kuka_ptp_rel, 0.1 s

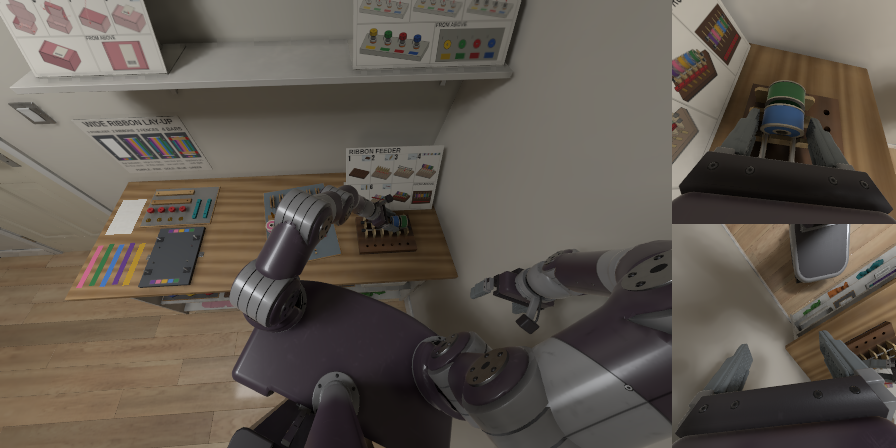R joints 31 -13 47 115 0 32 -31, 276 -319 307, 0 0 -100, 0 100 0, 94. L joints -8 68 52 28 89 41 45, 572 -27 76, 31 -70 -64, -91 -41 1, 66. Torso joints 853. Base. Head 21 59. Camera 6 23 913, 48 18 -86, 36 -93 0

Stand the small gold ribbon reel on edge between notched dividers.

L: PTP_REL {A1 -0.01, A2 -2.67, A3 1.23, A4 1.36, A5 -0.07, A6 -0.01, A7 0.10}
